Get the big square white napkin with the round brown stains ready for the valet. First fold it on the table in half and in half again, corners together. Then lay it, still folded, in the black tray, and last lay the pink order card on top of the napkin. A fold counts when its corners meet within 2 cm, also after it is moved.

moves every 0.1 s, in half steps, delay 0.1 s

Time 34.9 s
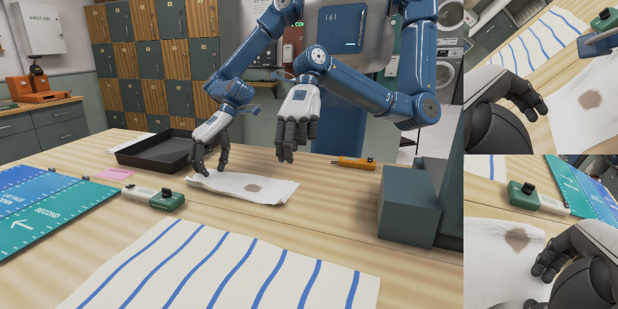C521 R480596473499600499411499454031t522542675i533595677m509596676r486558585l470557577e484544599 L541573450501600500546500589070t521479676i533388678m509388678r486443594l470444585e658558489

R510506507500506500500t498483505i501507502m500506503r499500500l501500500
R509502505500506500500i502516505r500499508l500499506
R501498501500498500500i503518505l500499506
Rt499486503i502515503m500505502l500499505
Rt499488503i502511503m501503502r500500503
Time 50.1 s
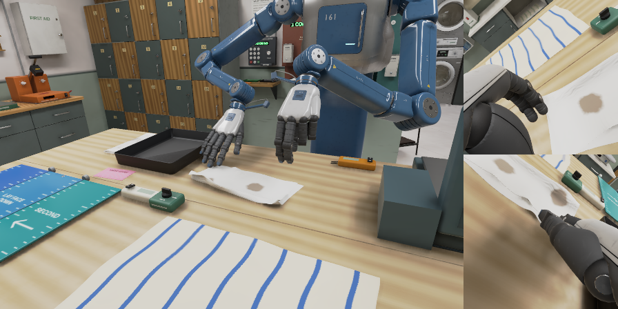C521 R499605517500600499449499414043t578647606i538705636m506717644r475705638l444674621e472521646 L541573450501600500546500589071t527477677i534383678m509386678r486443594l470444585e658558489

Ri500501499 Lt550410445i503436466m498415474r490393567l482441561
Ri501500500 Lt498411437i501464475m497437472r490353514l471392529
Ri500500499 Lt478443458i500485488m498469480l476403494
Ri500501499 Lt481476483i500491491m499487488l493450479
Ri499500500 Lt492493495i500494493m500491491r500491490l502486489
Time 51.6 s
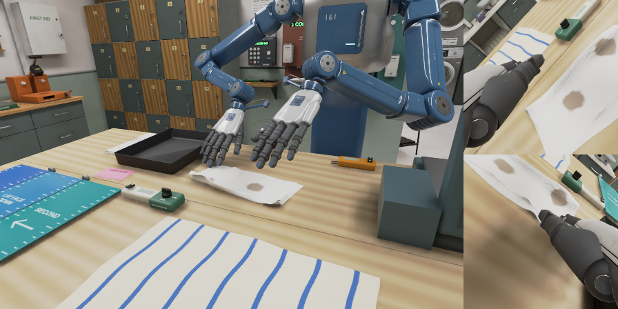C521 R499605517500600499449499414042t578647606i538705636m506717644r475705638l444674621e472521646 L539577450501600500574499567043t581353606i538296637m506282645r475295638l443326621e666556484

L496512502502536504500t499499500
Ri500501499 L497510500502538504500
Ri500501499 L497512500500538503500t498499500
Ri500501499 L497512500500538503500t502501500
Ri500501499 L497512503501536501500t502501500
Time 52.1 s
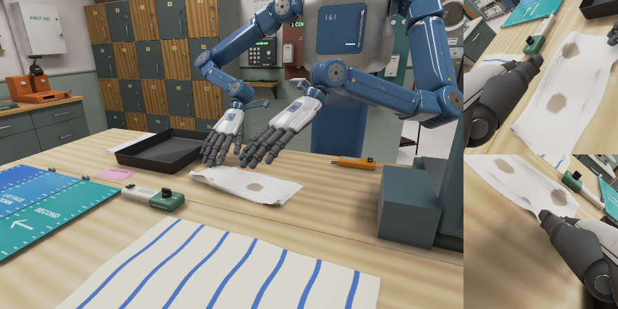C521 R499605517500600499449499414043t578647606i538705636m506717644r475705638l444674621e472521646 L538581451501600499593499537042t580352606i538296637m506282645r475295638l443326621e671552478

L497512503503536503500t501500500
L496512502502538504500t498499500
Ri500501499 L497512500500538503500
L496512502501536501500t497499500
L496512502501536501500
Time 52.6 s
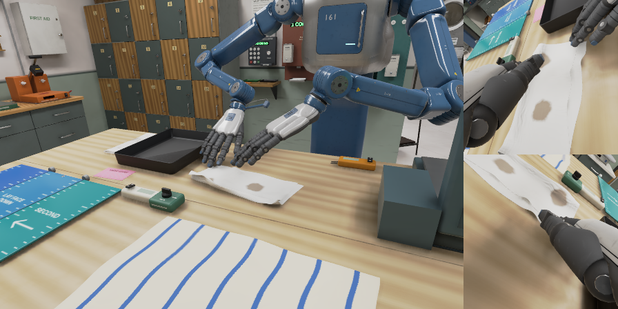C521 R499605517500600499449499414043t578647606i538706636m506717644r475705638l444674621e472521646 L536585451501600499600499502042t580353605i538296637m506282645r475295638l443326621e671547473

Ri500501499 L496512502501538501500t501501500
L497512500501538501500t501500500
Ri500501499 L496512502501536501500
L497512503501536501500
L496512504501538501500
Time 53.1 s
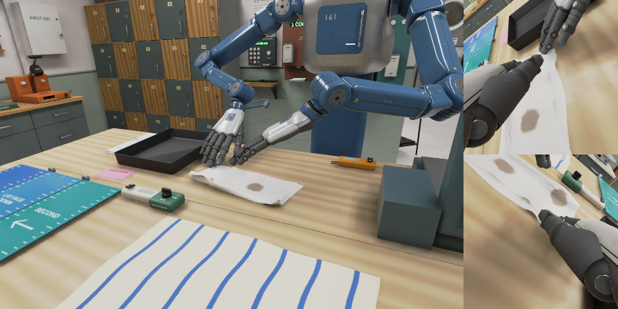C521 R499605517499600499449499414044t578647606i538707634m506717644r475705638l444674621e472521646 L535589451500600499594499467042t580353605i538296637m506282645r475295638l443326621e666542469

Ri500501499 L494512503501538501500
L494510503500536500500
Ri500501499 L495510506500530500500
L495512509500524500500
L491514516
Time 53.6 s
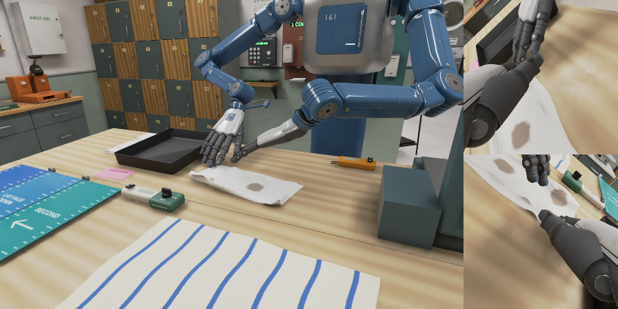C521 R499605517499600499449499414044t578647606i538708633m506717644r475705638l444674621e472521646 L533593452500600499578500437042t579352605i538296637m506282645r475295638l443326621e657538467

L487518520501504499500
L484520523
L483518525
L484518526
L484518526
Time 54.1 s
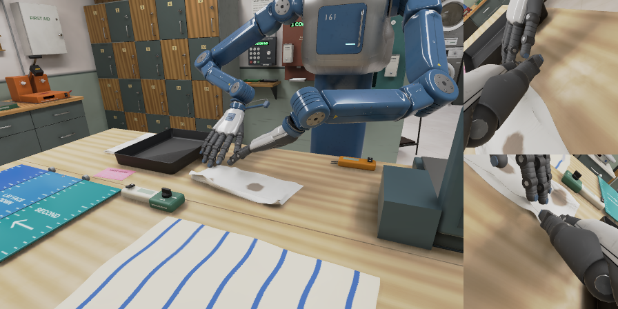C521 R499605517500600499449499414044t578647606i539709632m507717644r475705638l444674621e472521646 L529598457501600501574500433042t579352605i538296637m506282645r475295638l443326621e651538470

L484518526
L485514522
L492508515
hold
hold
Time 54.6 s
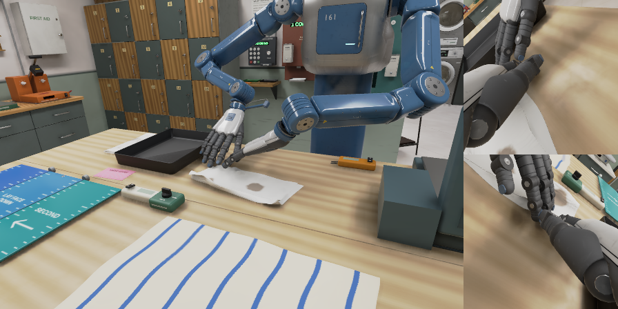C521 R499605517500600499449499414044t578647606i539709632m507717644r475705638l444674621e472521646 L524603463501600500574500433042t579352605i538296637m506282645r475295638l443326621e648540473

hold
hold
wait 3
L501498499
hold
hold
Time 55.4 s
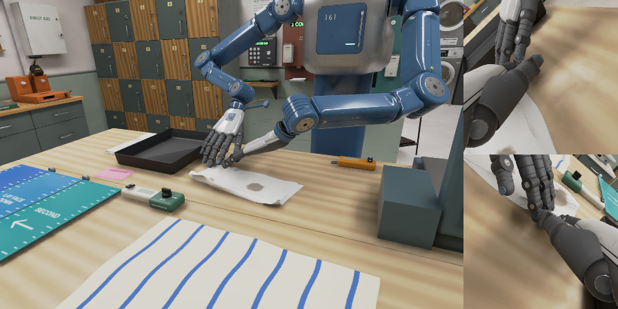C521 R499605517500600499449499414044t578647606i539709632m506717644r475705638l444674621e472521646 L524603463500600500574500433042t579352605i538296637m506282645r475295638l443326621e648541473

hold
L506500500
L508502500
L506504500
L503504500
hold
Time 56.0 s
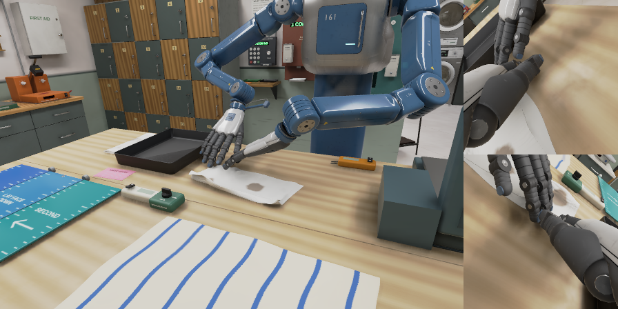C521 R499605517500600499449499414044t578647606i539709632m506717644r475705638l444674621e472521646 L525604462500600500574500433042t579352605i538296637m506282645r475295638l443326621e648541473

L503500503
L503498503
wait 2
L503498500
L503500500
hold
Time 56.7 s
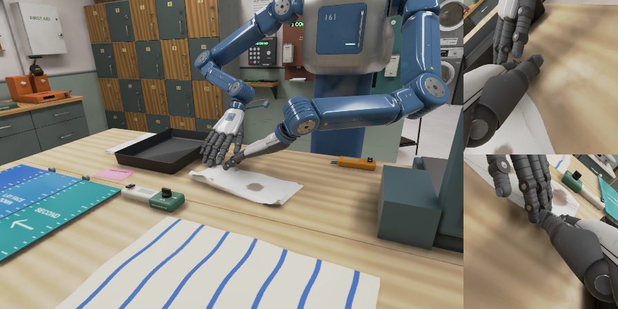C521 R499605517500600499449499414044t578647606i539709632m506717644r475705638l444674621e472521646 L525604462500600500574500433042t579352605i538296637m506282645r475295638l443326621e648541473

hold
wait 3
L503500503
hold
L501500501
hold
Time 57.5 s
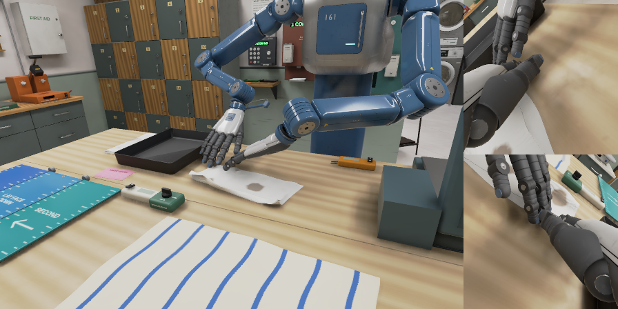C521 R499605517500600499449499414044t578647606i539709632m506717644r475705638l444674621e472521646 L525605463500600501574500433042t579352605i538296637m506282644r475295638l443326621e649541473

hold
hold
Lm500501501
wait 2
L504500501
Lm500501502
L503500500
L501500501
Lm500502502
Lm500503502
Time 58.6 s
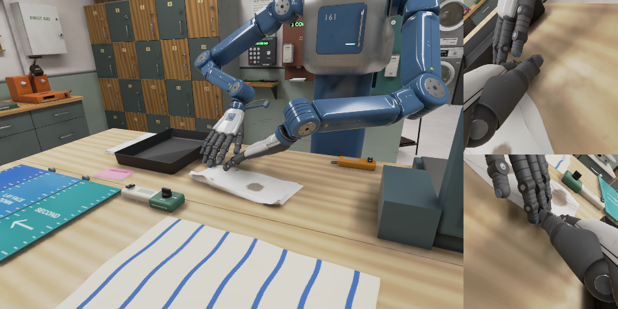C521 R499605517500600499449499414044t578647606i539709632m506717644r475705638l444674621e472521646 L525605462499600501574501433042t579352605i538296637m506281644r475295638l443326621e648541473

hold
hold
hold
R503498503 Lm500502503
R506498505
R508498510 Lm500503504
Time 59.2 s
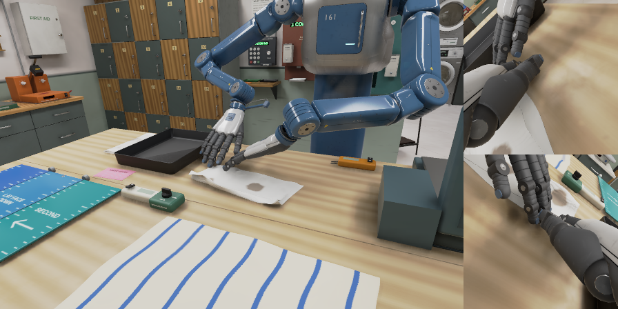C521 R499605517500600499449499414044t578647606i539709632m506717644r475705638l444674621e472521646 L525605463499600501574501433042t579352605i538296637m506282644r475295638l443326621e648541474

R506500511
R506500511m500499501
R508498512
R509498511
R508498510
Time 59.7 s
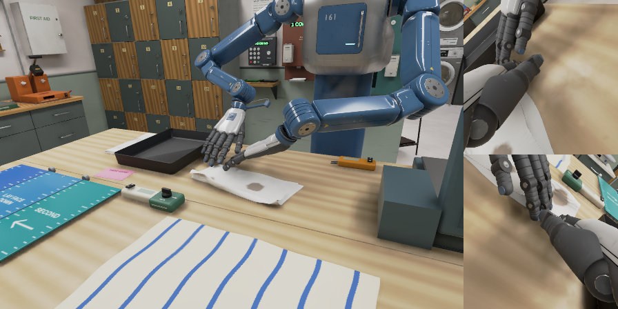C521 R501605520499600499449499414045t578647606i539709632m506717644r475705638l444674621e472520648 L525605463499600501574501433042t579352605i538296637m506282644r475295638l443326621e649541474

R508498510
R508498512
R506498511
R505498507 Lm500503504
hold
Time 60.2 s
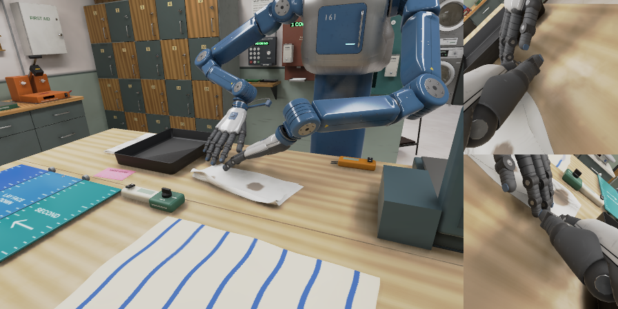C521 R502605522500600499449499414044t578647606i539709632m506717644r475705638l444674621e472519650 L525605463499600501574501433042t579352605i538296637m506282644r475295638l443326621e649541474

hold
hold
hold
R508498497501508499500
R514498494500516500500 Lm500503503
R517500491500520500500
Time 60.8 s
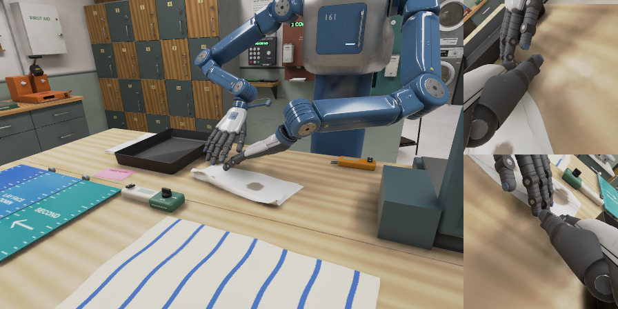C521 R503605522500600500448500415044t578647606i538709632m507717644r475705638l444674621e473520649 L525605463499600501574501433042t579352605i538296637m506282645r475295638l443326621e649541474

R515500489500522500500e520544475
R515498487501522501500 Lm500503503
R515498487501520501500
R515498487503520500500
R511498488503520500500m499500501
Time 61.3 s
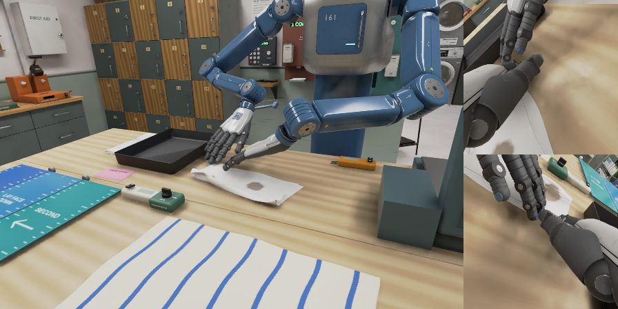C521 R506605519500600499432499427044t578647606i538709632m507717645r475705638l444674621e479532644 L525605463499600501574501433042t579352605i538296637m506282645r475295638l443326621e649542474

R508498491
R506500497500504500500
hold
hold
R501498501
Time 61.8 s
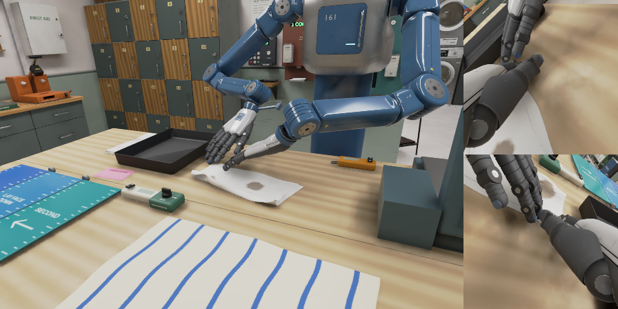C521 R507605517500600499425500434045t578647606i538709632m506718645r475705638l444674621e482537641 L525605463499600501574501433042t579352605i538296637m506282644r475295638l443326621e649542474

hold
hold
hold
hold
R501480501i500497503
R500464500
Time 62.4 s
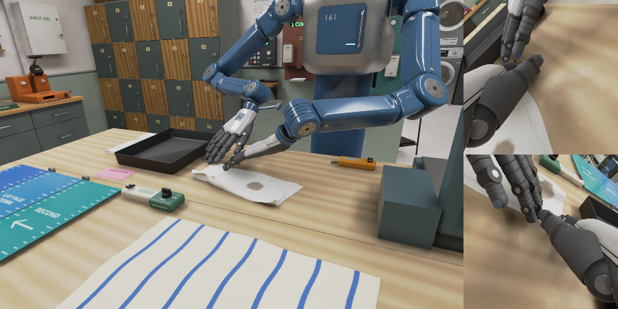C521 R507605517500600499425500433045t578647606i538709632m506718645r475705638l444674621e482537641 L525605463499600501574501433042t579352605i538296637m506282645r475295638l443326621e649542474

R493454499500496500500i500496504
R484456497500492500500
R462458495501484501500
R440458492501476501500
R432456489501472499500
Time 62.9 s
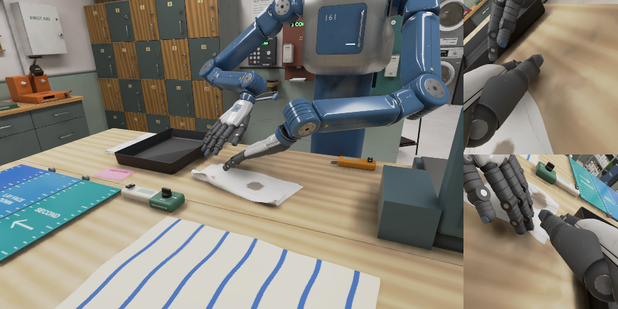C521 R503595516499600500430500429042t579647606i538704637m506717646r475705638l444674621e477530642 L525605463499600501574501433042t579352605i538296637m506282645r475295638l443326621e648542474

R434460492500474497500e451410515
R447466493499480499500
R463474496497486500500
R483484498
R494494500
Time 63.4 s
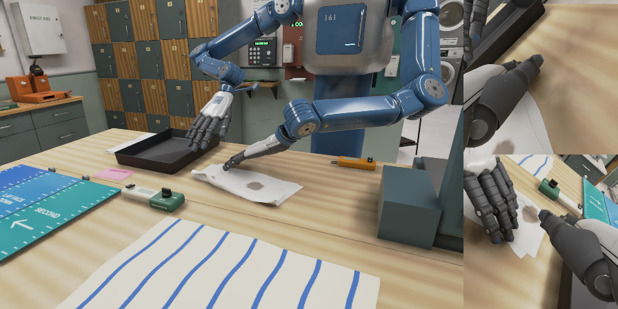C521 R487586514500600501447501416042t579647606i538704637m506717646r475705638l444674621e466511646 L525605463499600501574501433042t579352605i538296637m506282645r475295638l443326621e649542473

hold
hold
Ri500500501
Rt501497504i500494507m500487512r500498503
Rt498488514i502480520m500428535r502465526l501488511
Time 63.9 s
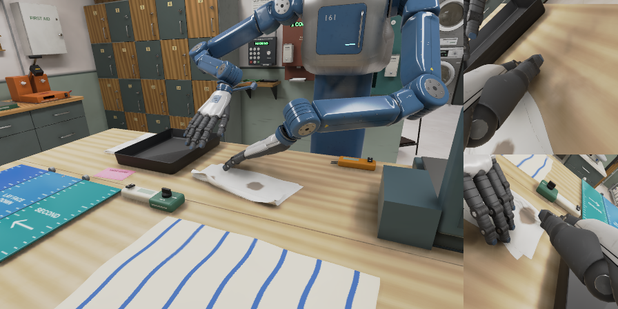C521 R486586514500600500447500415042t579647606i538704637m506717646r475705638l444674621e466510646 L525605463499600501574501433042t579352605i538296637m506282645r475295638l443326621e649542473

Rt490478522i503472524m501361505r507387525l508439528
Rt476472522i503468522m502364434r510356467l520389499
Rt473480514m502426416r508399416l522399447
Rt480488506i500486507m501485445l528454432
Rt492494500i499490505l508493463
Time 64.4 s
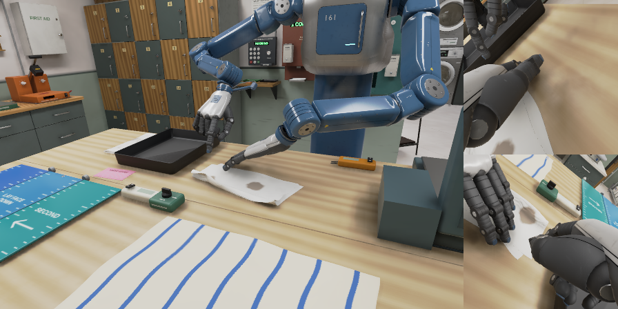C521 R486586514500600500446500416000t555618633i542666667m508557608r485553615l463559620e466510646 L525605463499600501574501433042t579352605i538296637m506282645r475295638l443326621e649542473

Rt499496501m500500494r500501494l498501487
Rt500497501r500501497l499501496
Rt500498500l500501497 Lm499503504
Rt499499499l501500498
hold
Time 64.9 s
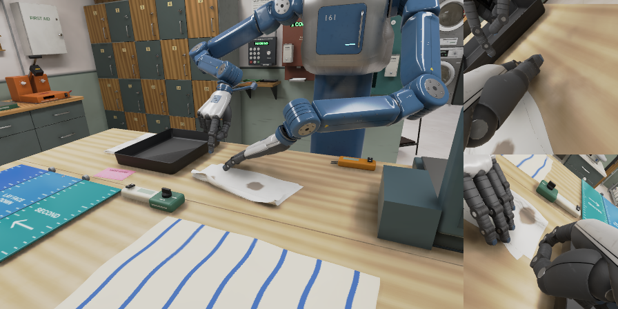C521 R486586514500600500447500415000t547611635i541656672m508557591r486554583l468553578e466510646 L525605463499600501574501433042t579352605i538296637m506282645r475295638l443326621e649542473

hold
Lm500503503
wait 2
L503492500
L501486501
R503508500 L493486510494500500500
R503518500 L487492520493500505500m500499499
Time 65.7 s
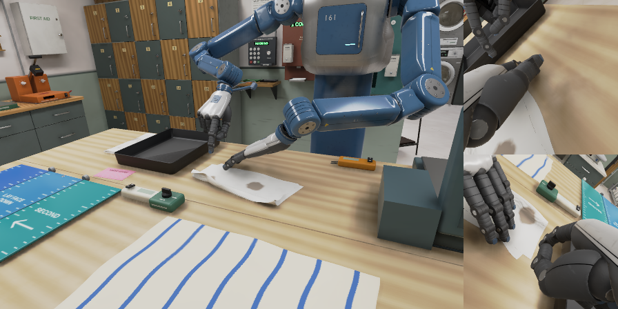C521 R486586514500600500447500415000t546611634i541656672m508557591r486554583l469553577e466510646 L525604463500600501574501433041t579352605i538296637m506285647r475295638l443326621e649541473

R503526500 L483498528493500505500m500498497
R501526499 L481498526493500505500m500498497e492500506
R503526497 L483498525495500506500m500498498
R503524497 L484498523495500506500
R503520500 L491502516
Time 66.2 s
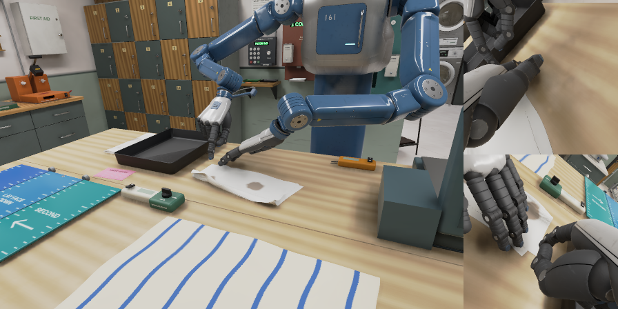C521 R486592513500600500447500415000t546611634i541656672m508557591r486554583l469553577e468514646 L520603468496600495574500433042t579352605i538296637m506282645r475295638l443326621e648542475

R501514501 L497504506
R503508500 L503506500
R503504500 L503506500
R503500500 L503504500
Lm500501501
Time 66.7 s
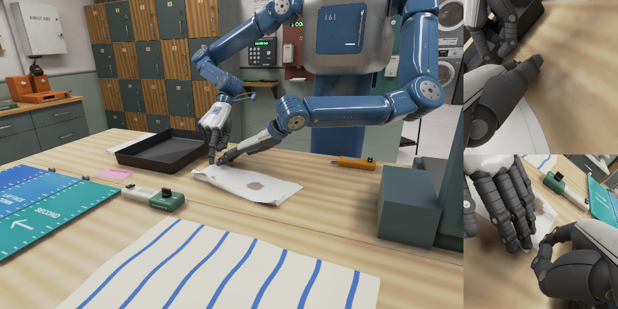C521 R486597513500600500447500415000t546611634i541656672m508557591r486554583l469553577e469516645 L518605470494600494574500433042t579352605i538296637m506281644r475295638l443326621e648544476

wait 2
Lm500502502
hold
Lm501502503
hold
Lm501503503
R503500500 L503498503
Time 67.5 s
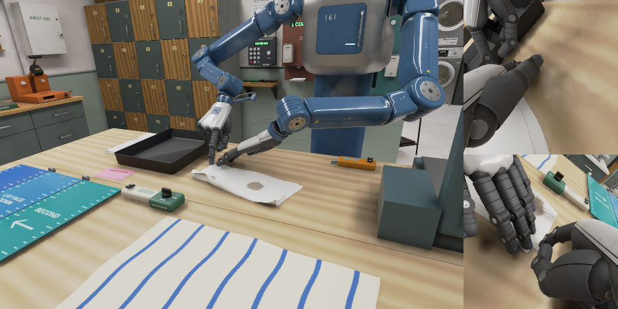C521 R486597513500600500447500415000t546611634i541656672m508557591r486554583l469553577e469516645 L518605470494600494574501433042t579352605i538296637m506281644r475295638l443326621e648544476

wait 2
Lm500502503
hold
R503498503
hold
R501498501
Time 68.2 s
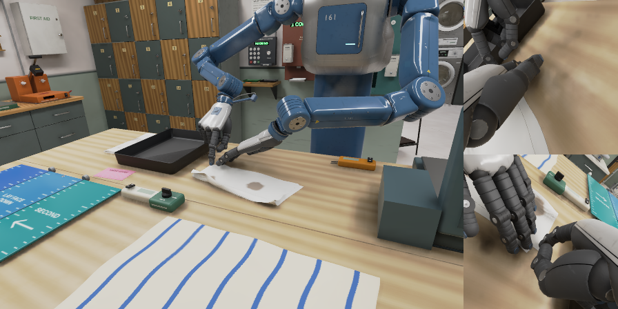C521 R486597513500600500447500415000t546611634i541656672m508557591r486554583l469553577e469516645 L518605470494600494574501433042t579352605i538296637m506282645r475295638l443326621e648544476

hold
hold
hold
R503500500
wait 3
Lm501502502
hold
hold
R503498503
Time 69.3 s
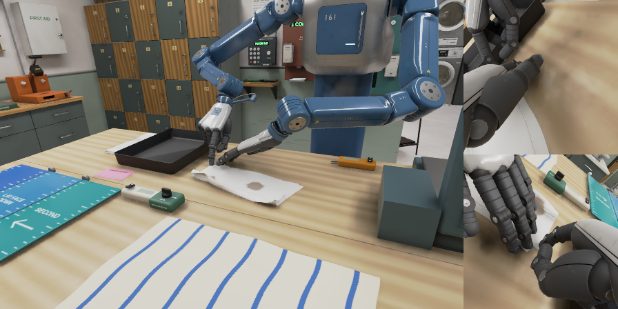C521 R486597513500600500447500415000t546611634i541656672m508557591r486554583l469553577e469517645 L518605470493600494574501433042t579352605i538296637m506282645r475295638l443326621e648544476

hold
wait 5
R501500501
hold
Ri500499500
hold
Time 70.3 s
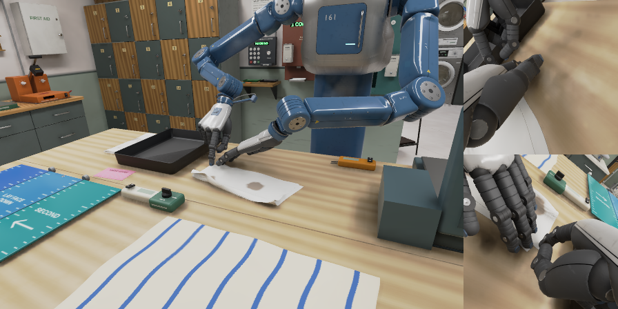C521 R486598513500600500447500415000t546611634i541656672m508557591r486554583l469553577e469517645 L518605470494600494574501433042t579352605i538296637m506282645r475295638l443326621e648544476

hold
R503498500
Ri500499501
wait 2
R506498505
R508498510
R508500512
